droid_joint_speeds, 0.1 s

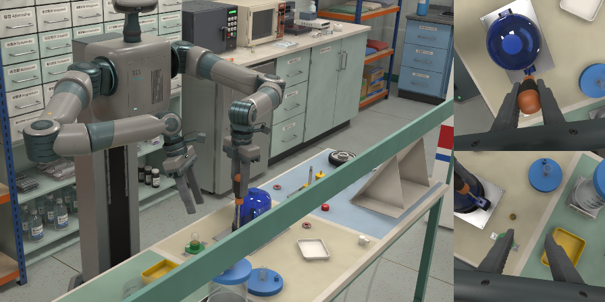R joints 79 57 -80 121 -109 80 45, 592 -266 200, 32 11 -94, 34 -94 0, 56. L joints 84 3 -84 78 -97 95 150, 623 -89 192, 0 0 -100, 97 -25 0, 29. Torso joints 735. Base. Camera 1623 -1442 1020, -57 73 -38, 78 63 3

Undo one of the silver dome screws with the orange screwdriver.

[0.00, 0.00, 0.00, 0.00, 0.00, 0.00, 0.00, 0.56, 0.00, 0.00, 0.00, 0.00, 0.00, 0.00, 0.00, 0.85, 0.000, 0.000, 0.000, 0.00]
